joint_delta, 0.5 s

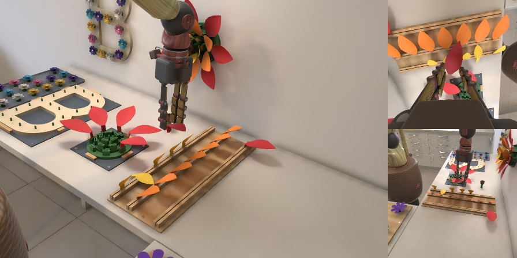R joints 4 17 28 82 -1 56 83, 627 -40 137, -6 -1 -100, -100 -7 6, 37. Torso joints 220. Base. Camera 53 -737 647, 59 62 -51, 74 -66 6

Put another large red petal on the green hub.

R416381542638507457751499 B500500500
